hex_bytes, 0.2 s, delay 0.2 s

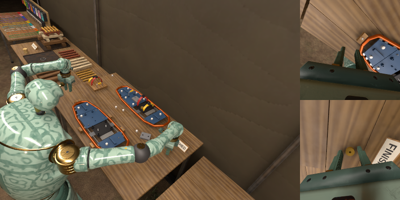R 246 991 738, -1 100 0, 35 0 94, 43. L -501 877 1127, -1 100 0, 93 1 -36, 29. Base. Camera 1829, 8 62 78, 99 -12 0

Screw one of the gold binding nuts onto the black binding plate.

80080180080F8018009C2800800800800800800BBD800800800
